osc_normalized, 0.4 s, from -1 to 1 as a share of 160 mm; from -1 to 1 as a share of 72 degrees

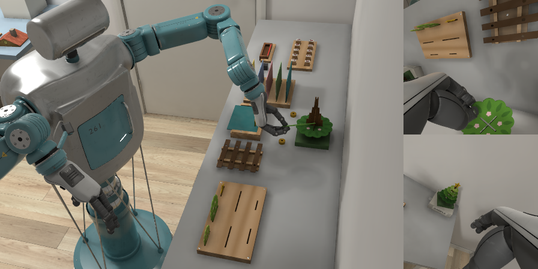R 496 -334 391, 0 0 -100, 100 0 0, 96, tips 15 -12 123, 21 106 124, 4 106 125. L 608 328 215, 68 56 -48, -12 72 68, 0, tips 18 -52 120, 21 -63 127, 5 -62 126. Base. Camera 1097 -653 1133, -49 57 -66, 80 59 -8

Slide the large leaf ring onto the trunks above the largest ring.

[0.000, 0.000, 0.000, 0.000, 0.000, 0.000, -1.00, 0.000, 0.000, 0.000, 0.000, 0.000, 0.000, 0.000, 0.000, 0.000, -0.082, 0.475, 0.039, 0.283, 0.112, -0.293, 1.00, 0.000, 0.000, 0.000, 0.000, 0.000, 0.000, 0.000, 0.000, 0.000, 0.000, 0.000, 0.000]
